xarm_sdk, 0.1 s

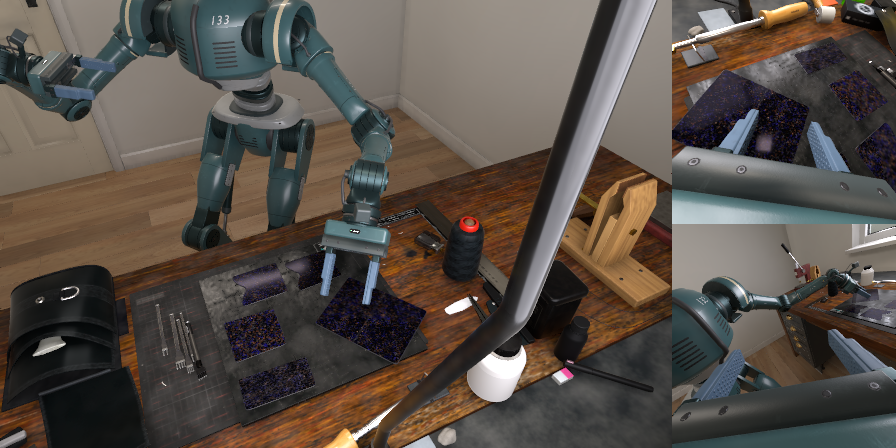R 393 -88 259, -34 93 -17, 94 32 -10, 110. L 608 558 44, 74 6 -67, 6 -100 -3, 65. Camera 1104 742 649, -71 -28 -64, -36 93 -2
right.set_servo_cartesian([393.0, -88.3, 258.9, -150.3, -78.7, 79.8])
right.set_gripper_position(850)
left.set_servo_cartesian([607.9, 558.0, 44.3, -177.7, -48.1, 1.5])
left.set_gripper_position(502)

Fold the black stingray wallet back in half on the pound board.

right.set_servo_cartesian([393.0, -88.3, 258.8, -150.3, -78.7, 79.8])
left.set_servo_cartesian([607.9, 553.0, 39.9, -176.7, -48.1, -8.5])
